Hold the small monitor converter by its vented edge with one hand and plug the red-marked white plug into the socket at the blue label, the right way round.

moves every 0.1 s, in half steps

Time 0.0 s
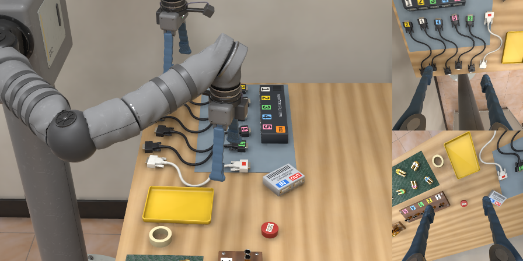C535 R509725536500600500530500595124e436678498 L479723638500600500470500405124e474657721

R500500500500500500492
R506508508500504500500
R515518521498508498500
R530536542496516496500
R546552564494524494500
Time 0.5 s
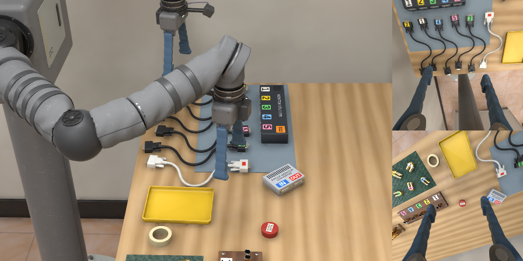C535 R512729540501600499536501593116e439679500 L479723638500600500470500405124e474657721

R557568579492532492500
R565576588491536490500
R569580594491538490500
R571580596493538488500
R571582596493538488500
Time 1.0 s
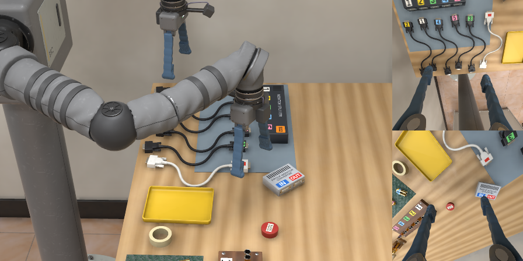C535 R525744557504600492557504582116e453685515 L479723638500600500470500405124e474657721

R569580596493538486500
R565578590493534486500
R561570585493532486500
R552560571495528488500
R543550560497524488500
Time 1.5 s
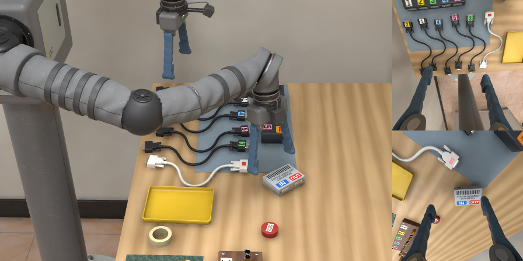C535 R539760576509598485577503563116e464692537 L479723638500600500470500405124e474657721

R535538546497518490500
R526528533498512492500
R515518521
hold
R502502504500502498500
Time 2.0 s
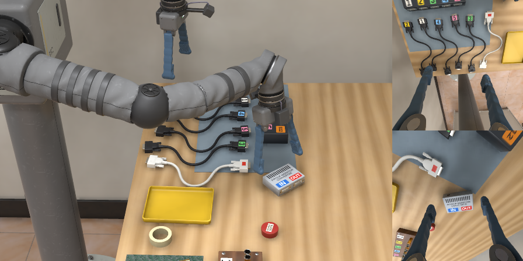C535 R544765582511598483582501558116e467695547 L479723638500600500470500405124e474657721

hold
hold
R500504500
R502520498
R504540496
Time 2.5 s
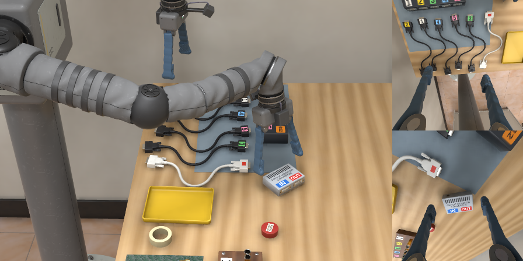C535 R544767582512598483582500557116e467695547 L479723638500600500470500405124e474657721

R504552494
R504552494
R502542496
R504530498
R502518500
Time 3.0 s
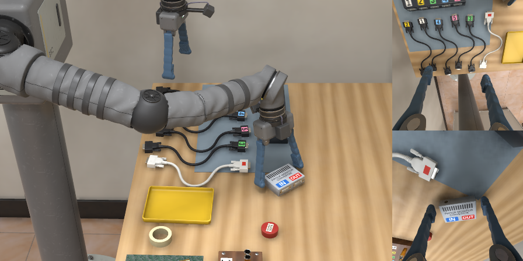C535 R545776581512598483582500557116e466700549 L479723638500600500470500405124e474657721

hold
hold
hold
R500500498500500500460
R500500498500500500460
R500500500500500500460
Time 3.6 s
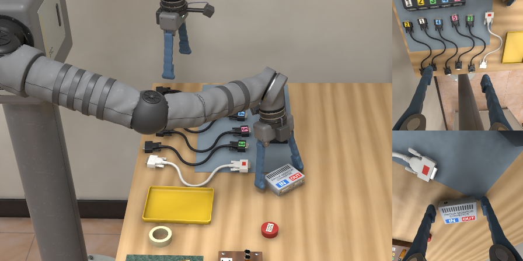C535 R545777581512598483582500557115e466701550 L479723638500600500470500405124e474657721

hold
R500500500500500500460
R500500500500500500490
R500500500500500500490
R500500500500500500490
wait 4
R500476500500498500500 L508508494500498500460
R498454498500492500500 L515516485500498498460
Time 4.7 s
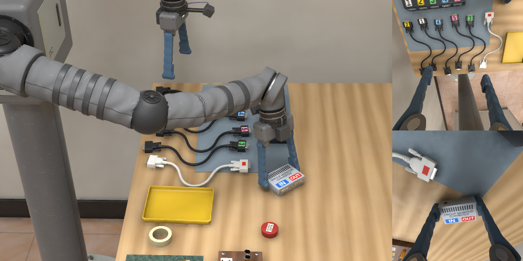C535 R545777581512598483582500557090e466701549 L479723638500600500470500405124e474657721

R494442494500476500500 L521524477500496498460
R485454491500456500500 L525526473500496496460
R483472489500442500500 L532532466500496496462
R481486485500434500500 L538538462500494494500
R481496485500432500500 L542544456500494494500
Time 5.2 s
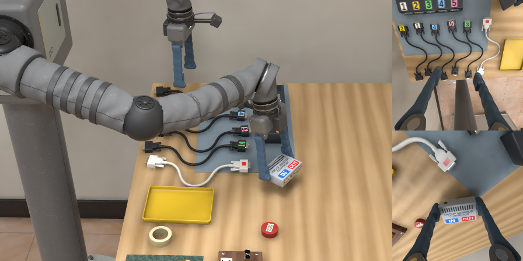C535 R543768580516598486564500576090e464698539 L484728632502600500472501404084e477660714

R483500483500430500500 L545548453498492494500
R483500483500430500500 L547548451498492494500
R485498483500432500500 L549552451498492492500
R485498483500432500500 L549550449500494492500
R487500483500432500500 L547552449500494492500
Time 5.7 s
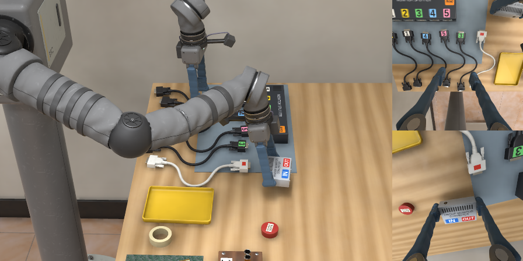C535 R538768576521598497513500599090e458701528 L494740621506600500478501402062e480667703

R489500483500430500500 L549550449498492492500
R489500483500430498500 L547552451498492492500
R489500485500430498500 L549550451498492492500
R491498482500430498500 L547550451498494492500
R493498482500430500500 L545548451498494494500e501540446
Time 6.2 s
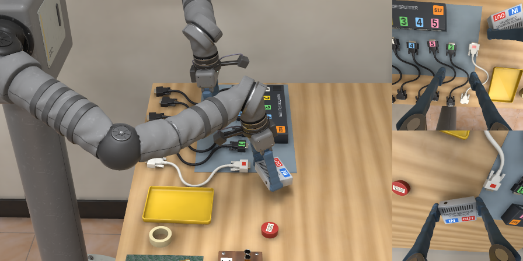C535 R536768572520598508462500593090e453703521 L505751610511599500484501401062e481673691

R493500482498432500500 L546546455498494494500e499540448
R493500484500432500500 L542542458498494494500e497538450
R495498486500430498500 L540540462498494494500
R497498486500430498500 L534534464498494494500
R497500488500430498500 L530532468498494494500
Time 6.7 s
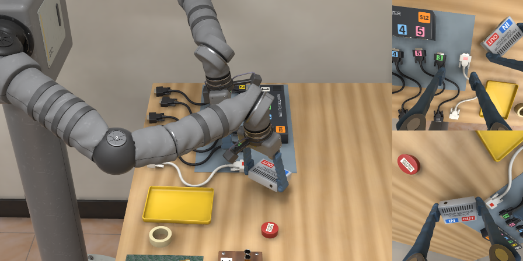C535 R535768569514598517421501562090e451704520 L513760601514599499488501401062e480681680

R495500490498430500500 L527526472
R495500490498430500500 L523524477500496494500
R497498490500430500500 L519520481
R497498490500432498500 L515514485
R498498492500432498500 L511510489
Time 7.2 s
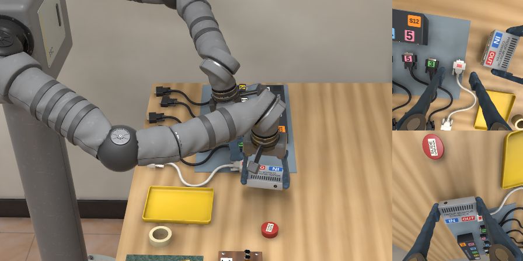C535 R534768567504598522401501515090e453705523 L518765596517599499491501400062e479684673

R498498494500430498500 L508508492
R500500494498430500500
R500500496498430500500
R498498498498430500500
R496498498500430500500
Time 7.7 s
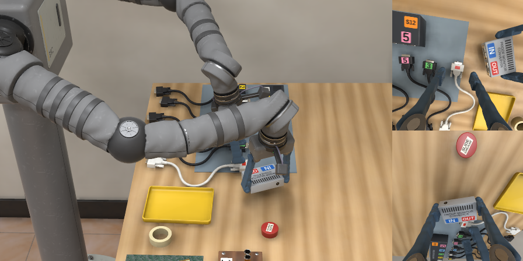C535 R534768566493598520407501463090e458704530 L519766595517599499491501400062e479685672

R496498498500430500500
R496500498500432500500
R496498500500434500500
R496500500498440500500
R496502502500446500500
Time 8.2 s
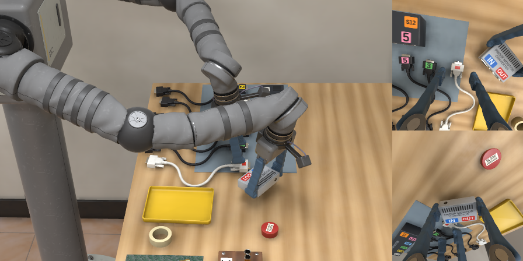C535 R533768565485598516433501426089e462703537 L519766595517599499491501400062e479685672

R496510502500452500500
R496526502500464500500
R498542500500478500500
R498548500
R500540500
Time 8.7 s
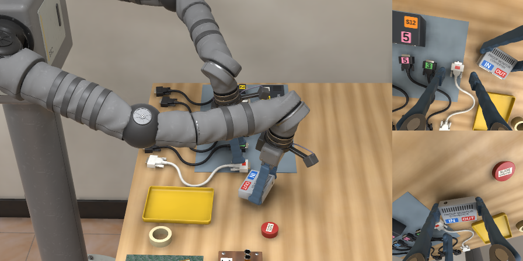C535 R532773566481598510456501410089e463705543 L519766595517599499491501400062e479685672

R500524500
hold
R500502500
hold
hold
L502520500
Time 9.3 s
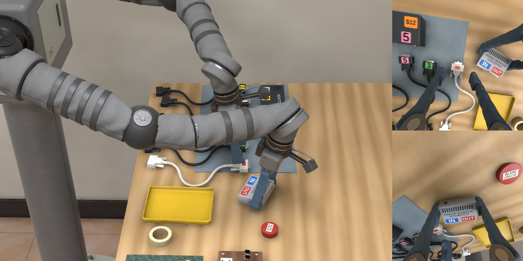C535 R532777566481598511457501410089e463706543 L519766595517599499491500400062e479685672

L504540502
L506556502
L506554502
R500500500498498500500 L504544500
L504532500
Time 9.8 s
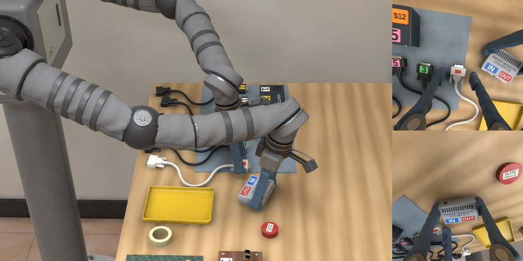C535 R532777566481598511457501410089e463706543 L520774595517599499491501400062e477691670

L502518500
hold
hold
hold
R500500500500500500500 L500500500498500500460
L500500500500500500460
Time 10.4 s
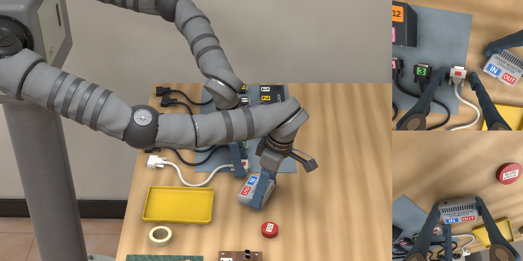C535 R532777566481598510457501410089e463706544 L520778595517599499491500400062e477692670

L500500500500500500460
L500500500
L500500500500500500460
L500500500500500500490
L500500500500500500490
L500500500500500500490
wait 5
R500490498 L500480500
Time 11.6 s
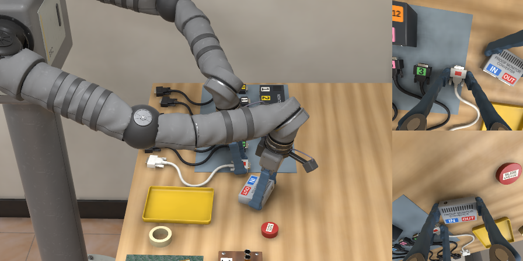C535 R532777566481598510457501410089e463706544 L520778595517599499491500400038e477692670

R500480494 L500458498
R500472492 L495428488500506500500
R500470492 L487418475500516502500e506454494
R500470492 L477432455502528502500e499464476
R500472492 L471462440502536502500
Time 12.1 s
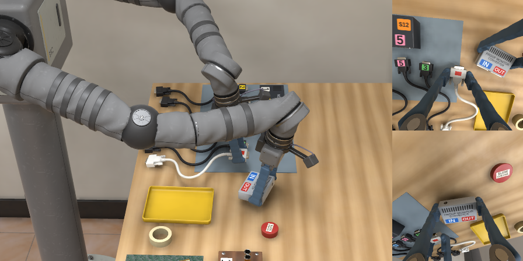C535 R532772564481598510457501410089e463705541 L519765591517599497483500401038e478685670

R500474492 L468486434502538502500
R500478494 L472498437500536502500
R502482496 L483504447500530502500
R502486496 L494512458498522502500
R502490498 L504514472498514500500
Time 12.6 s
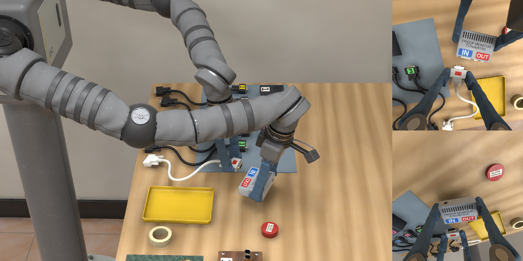C535 R532768563481598510457501410089e463703540 L513764579514599495460501408038e475684659

R500494498 L509516483
L510510491
hold
hold
hold
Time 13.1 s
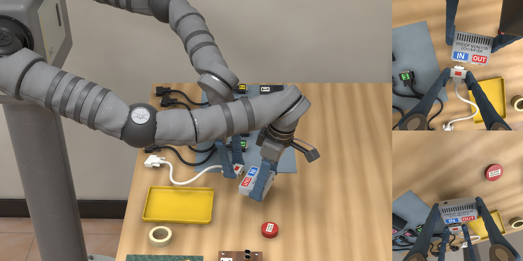C535 R532767563481598510457501410089e463702540 L515766577514599493457500410038e474686657

hold
hold
R500498500 L504500500
L508502498
L512502497
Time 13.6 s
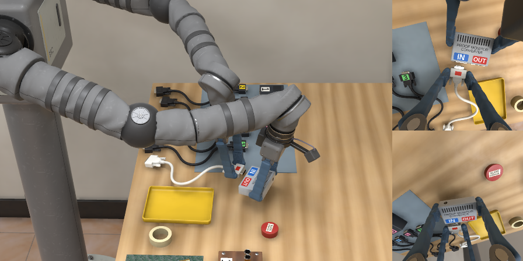C535 R532767563481598510457501410089e463702540 L516766577514599493457500410038e474686656

L514502495
L514502497498500498500
L512500495
R498500500 L512500495
R496500502502498502500 L512500495500500498500
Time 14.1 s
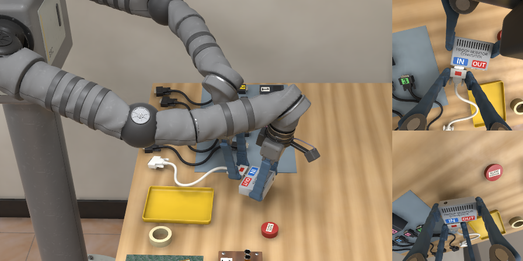C535 R532767563481598510457501410090e463702540 L518766576514599492457499410038e473687655

R492500504502496502500 L514500493
R488500509 L518500495500500496500
R487500511502494504500 L520498495
R487504511 L520498495498500494500
R487506513 L522496495
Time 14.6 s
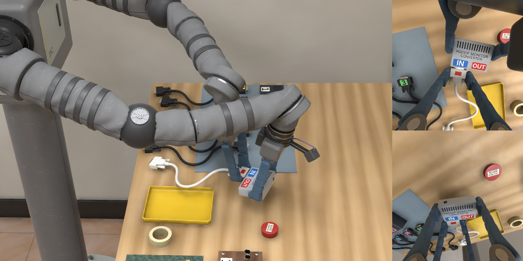C535 R532766562481598510458501409090e462702539 L519767575514599493457500410038e472687653

R500500500500500500500 L500500500500500500500
L498498500
hold
hold
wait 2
R502500500500500500500
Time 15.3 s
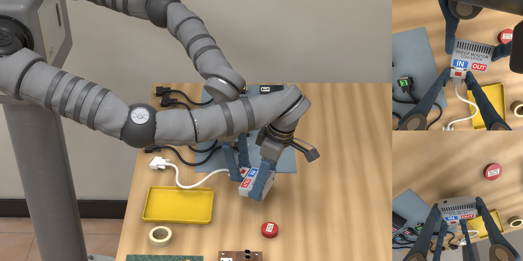C535 R532766563480597511458501409090e463702539 L519767575515599493458500409038e472688652

R502502500502500508500 L496494502500500502500
R502502502507498518500 L494490502500500504500
R498502504507496522500 L496490502
R496500506 L500494500
R494500506500496506500 L506496498498500500500
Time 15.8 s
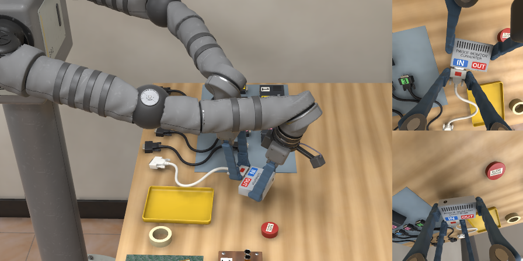C535 R531767563471594515459501409090e468697551 L518766575513599493458499409038e472687652

R492500506 L512498495
R490502509500496504500 L514498495
R489502511502496504500 L518498495498500496500
R489502513 L520498495498500494500
R489504515502494504500 L522498495
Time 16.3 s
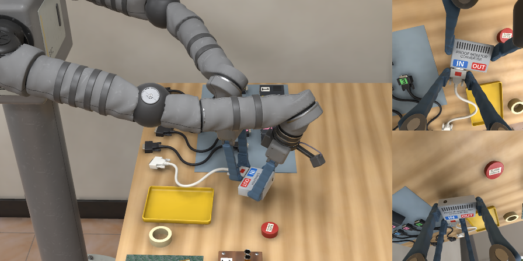C535 R531766563469594513460500408090e468697551 L518767575512599493458499409038e471687651

R487506515 L524496495
L524494495
R487508515 L524492495
R485508513 L524492495
R500500500500500500500 L498500500500500500500
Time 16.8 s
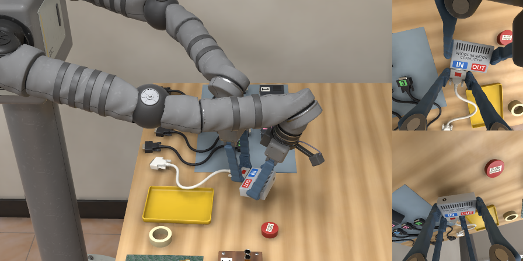C535 R530766563469594513460500408090e467698550 L520767574512599493458499409038e470688649

hold
hold
hold
hold
R504498498
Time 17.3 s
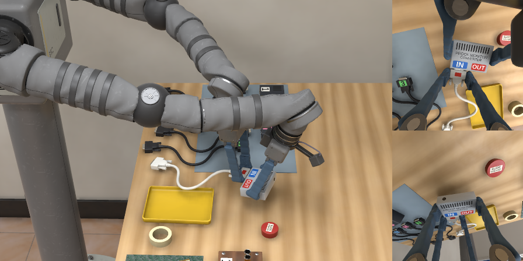C535 R530766563468594514461500408089e468697551 L520767574513599493458499409038e470688650

R506498498500502500500 L496498502
R504498498500502506500 L494496504500502504500
R500496500502504506500e521454583 L492492508500504508500
R496496502500502506500e514464563
R496498500e500500504 L496494504
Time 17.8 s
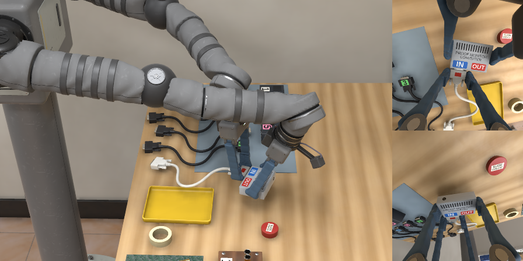C535 R529766564464592516459500409089e471691562 L519766575510599493457498410038e470687650

R494500500e492526466 L502498500
R494500500500498500500 L508498498
R492500502500496502500 L512498497500500498500
R490502505 L516498497
R490502509502494504500 L518500499
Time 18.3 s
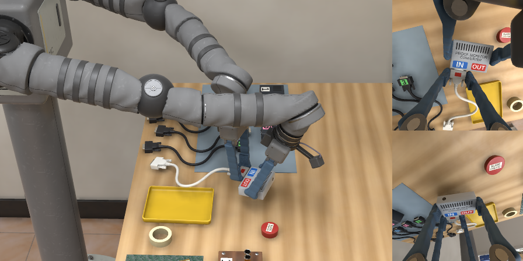C535 R529765564464592515460499409089e469695557 L519766574508599493457498410038e470687648

R489504511 L520498497
R489504511 L522498497498500494500
R487506513 L524496497
R487506511 L524494497
R487508511 L524494497
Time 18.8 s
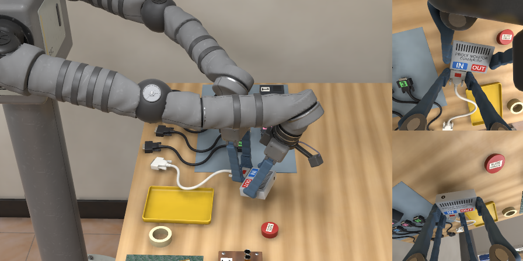C535 R528765564464592515460499408090e469696554 L520767574509599493457498410038e469688647

R485508511 L524494497
R485508513 L524494497
R485508511 L524492497
R485508511 L522492495
R487508511 L522492497e491488480
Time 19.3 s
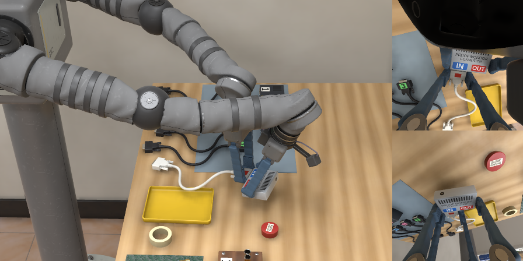C535 R527765564464592515460499408090e467699551 L521767573509599493457497410038e467688644

R485508513 L522492497
L522492499
R485508513 L520492499
L518492499498500494500
hold
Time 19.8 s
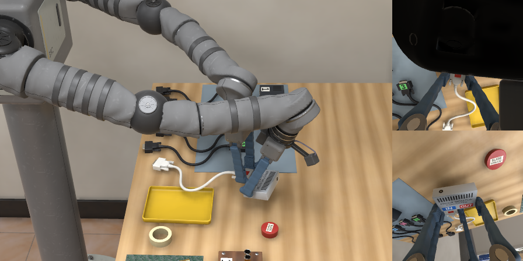C535 R526765565464592514460499408089e466700549 L522767573509599493457498410038e466687642

hold
R489510511
hold
hold
hold
R489508513504494508500 L514490503498500498500e502488500
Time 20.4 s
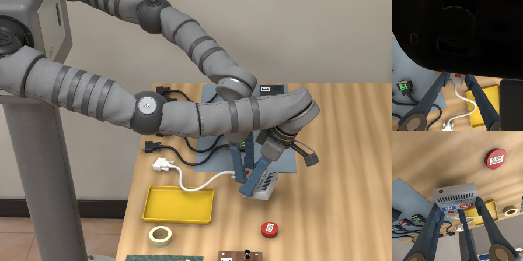C535 R526765565464592515460499408089e466701549 L522767573509599493457498410038e466687642

R485508515505494514500 L510490505498500500500e502482500
R485508517505494516500 L510488505e502482500
R485506515505496514500e520462577 L512490503498500498500e502486502
R485506513503496510500e513474557 L510490503498500498500e502486502
Re506490530 L508490506498498500500e502482500
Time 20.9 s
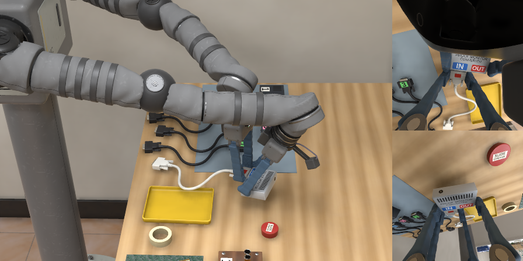C535 R524765566457589517461498408089e470694560 L521767574506600493457497410038e467684643

R489506511 L510490505e502484500
hold
hold
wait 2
R492508504
hold
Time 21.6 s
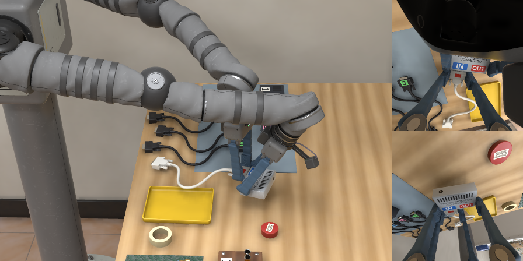C535 R524765566456588517461498408089e470693562 L520767574505600493457496410038e467683643

hold
hold
R492506504 L514490503498500498500
hold
R492506502500498504500 L512490505
L512492505498498498500e500488500
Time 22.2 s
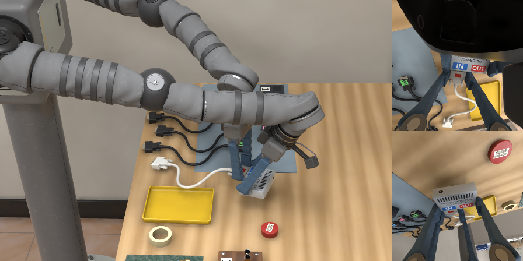C535 R524764567456588517461498408089e470693561 L520766574504600493457496410038e467682643

hold
R494508500 L514492503498498498500
hold
hold
hold
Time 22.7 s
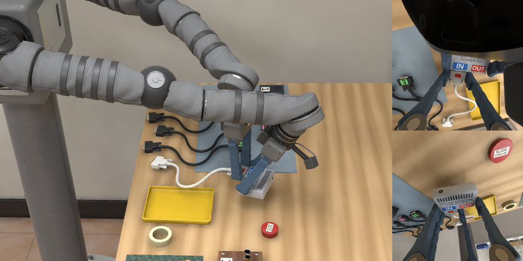C535 R523764567455588517461498408089e470693562 L519766575503600493457495410038e467681643

R492512504500494502500e495520488 L512496507500496498500
R490518509e493530482 L507502512498494498500
R485526515500490502500 L501512516498492498500
R483532519500488502500 L497520520498490498500
R479536521500486502500 L493526522498488498500
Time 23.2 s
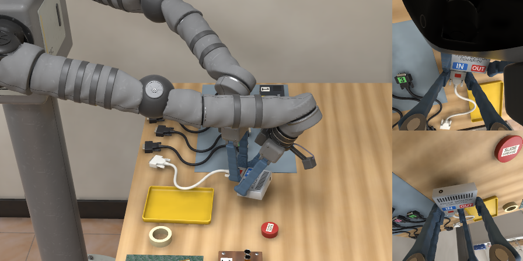C535 R522768569454588515465498406089e469697560 L517770577503600493461495408038e469681646

R479538523500486502500 L489528525498488498500
R479534521500488502500 L491526525498490500500
R483530519500490502500 L493520520500490500500
R487522513500492502500 L497514516
R490518509 L501510512500494500500
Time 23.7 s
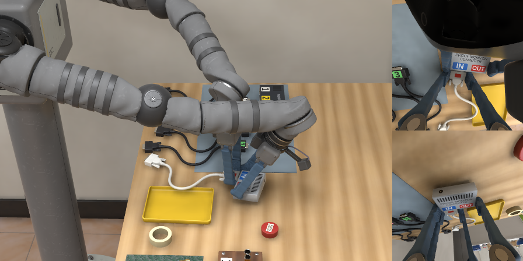C535 R519773573452587512471497404089e468703560 L514775580503600493467495406038e472681652

hold
hold
R496504500500498500500
hold
hold
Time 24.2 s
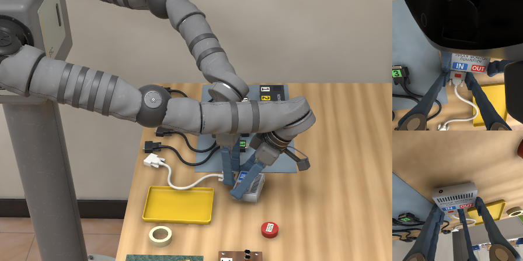C535 R518774573452587512472497404089e467704560 L514776581503600493468494405038e472681653

hold
R498504498500498500519 L508496504500500498513
R500504498 L506496504
hold
R502504500
R510504497497500490500 L500498500500498496500
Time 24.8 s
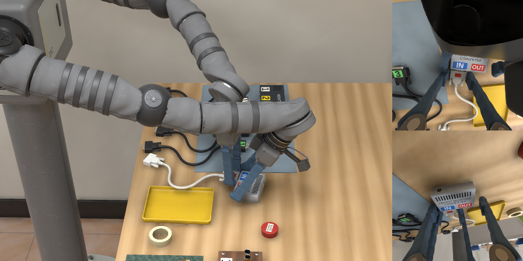C535 R519774573452587512472498404109e468703561 L514775581503600493468494405050e473681653

R520508491495500480500 L498502504500498492500
R527512488492500468500 L496502502501498488500
R533512490492502462500 L494504502501498486500
R535512490492502460500 L494504502501498486500
R535512490494502462500 L494502502501498486500e505490510
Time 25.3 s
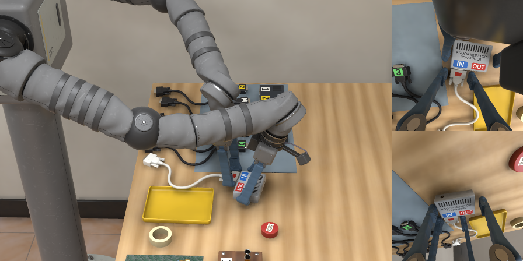C535 R523776572469595507472498404108e462712547 L514776582510599494469497405052e474678655

R530508492496500468500e473524451 L496502500501498488500e504496508
R522506495497500474500 L498502500502498492500e502502506
R514502495 Le502504504
hold
hold
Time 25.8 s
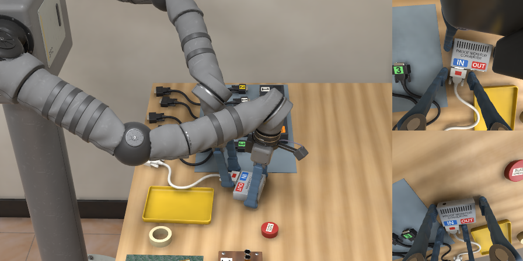C535 R528778570488599504471500404108e458715541 L513776582517598494470500405052e474678656

R500500500 L500500500
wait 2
R500500502500502500500 L498502500
R500500504 L496506500
R500500506500502498500
hold
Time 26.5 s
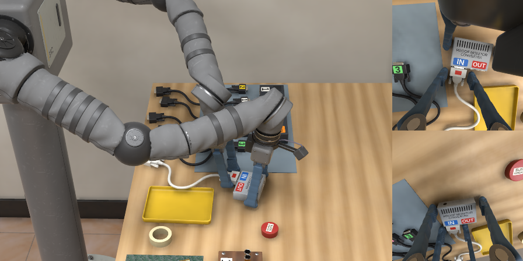C535 R529778571488599504470500405108e458715541 L513777582517598494470500405052e474678656

hold
hold
R500500500500500500460 L500500500502500500460
R500500500500500500460 L500500498502500500460
R500500500500500500460 L500500498500500500460
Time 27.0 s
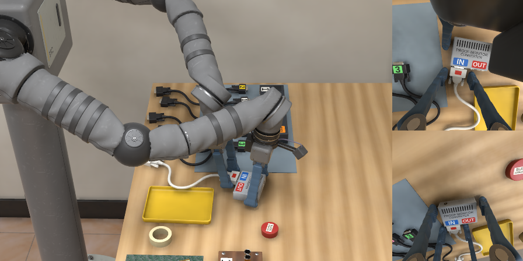C535 R529778571489599504470500405108e457716540 L512777582517598495470500405052e474678656

hold
R500500500500500500460 L500500500500500500460
R500500500500500500490 L500500500500500500490
R500500500500500500490 L500500500500500500490
R500500500500500500490 L500500500500500500490
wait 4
R498500500 L500498500500498502500
